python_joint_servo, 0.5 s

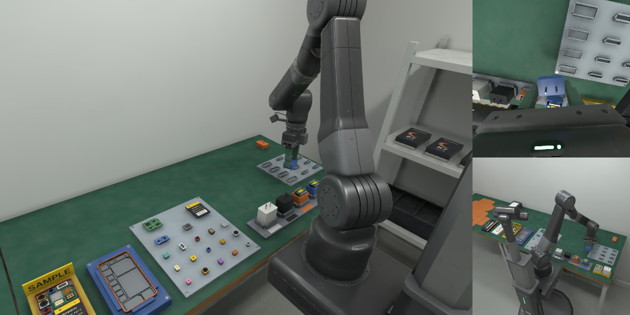R joints 27 38 98 1 50 -42, 403 -242 108, -9 6 -99, 26 -96 -8, 51. Torso joints 475. Base. Camera -154 569 643, 63 -61 -48, -66 -74 6
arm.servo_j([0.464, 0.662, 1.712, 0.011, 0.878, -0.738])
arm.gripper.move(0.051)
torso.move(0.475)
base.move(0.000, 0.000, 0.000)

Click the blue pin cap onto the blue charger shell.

arm.servo_j([0.628, 0.598, 1.850, -0.002, 0.846, -0.638])
arm.gripper.move(0.041)
